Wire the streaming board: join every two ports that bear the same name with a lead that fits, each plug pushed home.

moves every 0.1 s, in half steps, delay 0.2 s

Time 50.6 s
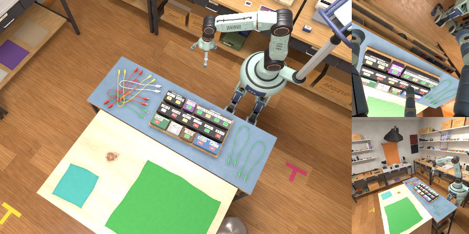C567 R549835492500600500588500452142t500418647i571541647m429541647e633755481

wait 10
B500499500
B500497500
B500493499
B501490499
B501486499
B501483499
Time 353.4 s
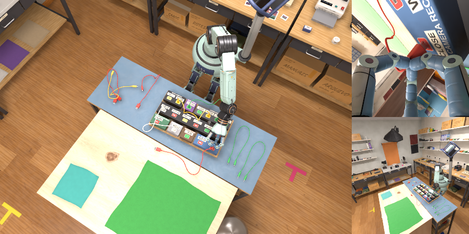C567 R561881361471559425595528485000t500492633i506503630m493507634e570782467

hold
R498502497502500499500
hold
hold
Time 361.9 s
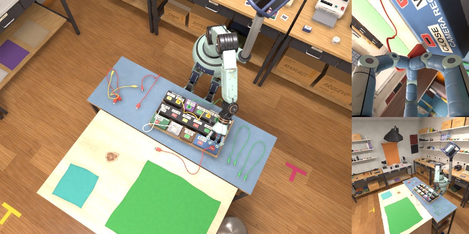C567 R560879363469560426595528483000t500492634i506503631m494507635e570780469

R501510494
R501508494
R502506496
R502506499
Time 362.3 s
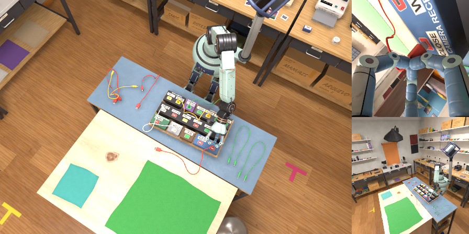C567 R560880363472559424595528486000t500492634i506503631m494507635e569781468

R501510502
R500516503t500511492i491495493m514489487
R500520503t500512491i490495492m515488486
R500524503t500514490i489494491m517488484
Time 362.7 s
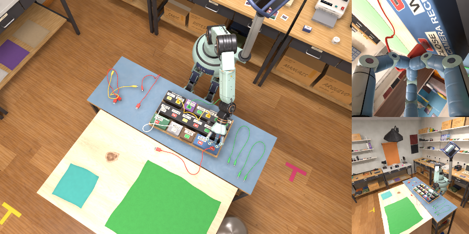C567 R561881362472558424595528486000t500492634i506503631m494507635e569781468

R500528500
R500532500
R500534500
hold
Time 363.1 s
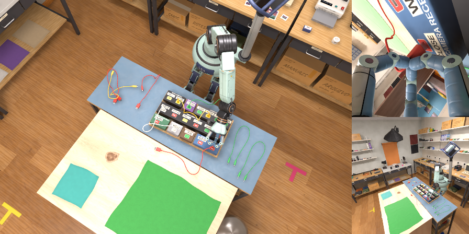C567 R561881363472557423595528486000t500492634i506503631m493506635e570782467

R499502496503500500500
hold
R499504496
hold
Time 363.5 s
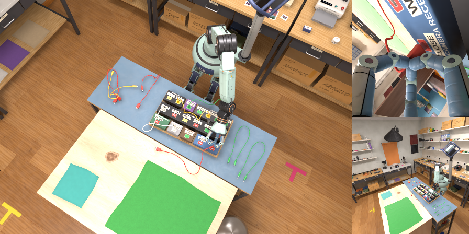C567 R561881363472558423595528486000t500492634i506503631m493506635e570781468

hold
hold
R500502500502500499500
R500500500
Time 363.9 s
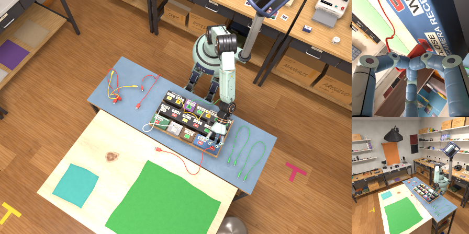C567 R561881362471558423595528486000t500492634i506503631m494507635e570781468

R500496497500504500500
R502496493501510502500t500512491i491495492m515488486
R504498492501512502500t500510492i493496494m513489488
Rt500510493
